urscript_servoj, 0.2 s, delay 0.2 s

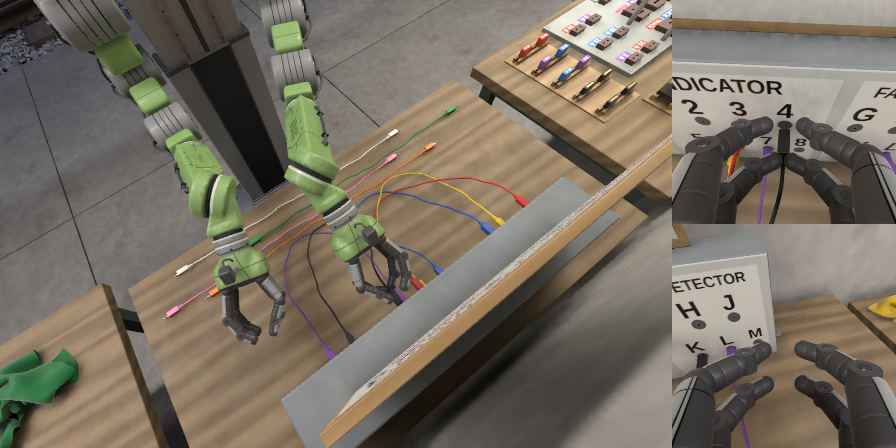R joints 0 -15 73 53 144 63 -87, 705 -261 140, 83 -26 -50, -30 -95 0, 20, tips 18 -18 146, 18 18 146, -18 18 147, -18 -18 147. L joints -25 26 44 35 135 64 -75, 787 -35 142, 84 1 -54, 2 -100 0, 20, tips 18 18 147, 18 -18 147, -18 -9 145, -18 8 145. Torso joints 674. Base. Camera 875 -154 710, -40 19 -90, 59 80 -10
servoj([-0.0037, -0.2629, 1.2767, 0.9313, 2.5156, 1.1075, -1.5179]) # right
rq_move(215) # right
set_thumb([0.018, -0.018, 0.146]) # right
set_index([0.018, 0.018, 0.146]) # right
set_middle([-0.018, 0.018, 0.147]) # right
set_ring([-0.018, -0.018, 0.147]) # right
servoj([-0.4448, 0.4470, 0.7720, 0.6182, 2.3617, 1.1107, -1.3104]) # left
rq_move(215) # left
set_thumb([0.018, 0.018, 0.147]) # left
set_index([0.018, -0.018, 0.147]) # left
set_middle([-0.018, -0.009, 0.145]) # left
set_ring([-0.018, 0.008, 0.145]) # left
set_torso([0.674])
set_base([0.000, 0.000, 0.0000])

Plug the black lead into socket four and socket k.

servoj([-0.0035, -0.2602, 1.2751, 0.9291, 2.5162, 1.1066, -1.5177]) # right
rq_move(214) # right
set_index([0.018, 0.018, 0.147]) # right
set_middle([-0.018, 0.017, 0.146]) # right
servoj([-0.4399, 0.4811, 0.7450, 0.5968, 2.3670, 1.0906, -1.3015]) # left
set_middle([-0.018, 0.008, 0.136]) # left
set_ring([-0.018, -0.009, 0.136]) # left
